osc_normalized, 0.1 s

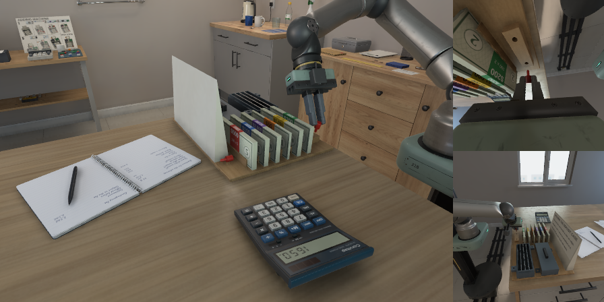R 434 -121 66, 14 57 -81, -98 19 -4, 12. Base. Camera 913 376 350, -37 -79 -49, -90 44 -1

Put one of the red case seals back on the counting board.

[-0.004, -0.031, -0.009, 0.105, -0.007, -0.018, 1.00, 0.000, 0.000, 0.000]
